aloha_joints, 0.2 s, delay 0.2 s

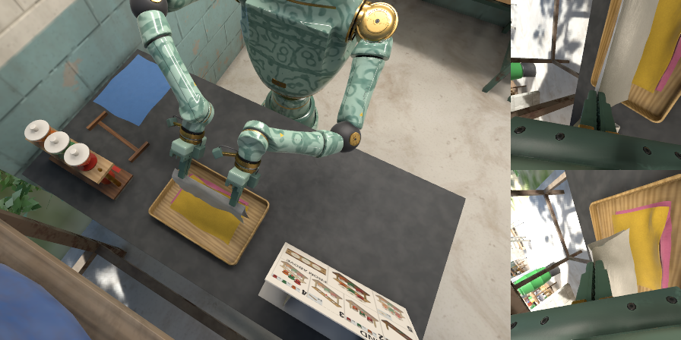R joints 116 12 -129 87 -131 56 -13, 640 -78 208, 65 0 -76, -76 0 -65, 2. L joints 62 15 -48 89 55 -108 -9, 640 103 210, 64 0 -77, -77 -1 -64, 2. Torso joints 343. Base. Camera 820 296 1035, -33 -21 -92, -49 87 -2
[1.078, 0.261, -0.843, 1.558, 0.965, -1.880, -0.164, 0.02, 2.023, 0.217, -2.251, 1.525, -2.285, 0.986, -0.222, 0.02, 0.343, 0.000, 0.000, 0.000]

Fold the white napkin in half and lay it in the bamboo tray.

[1.149, 0.187, -0.944, 1.263, 0.657, -1.436, -0.312, 0.00, 1.892, 0.191, -2.255, 1.284, -2.475, 0.861, -0.145, 0.00, 0.343, 0.000, 0.000, 0.000]
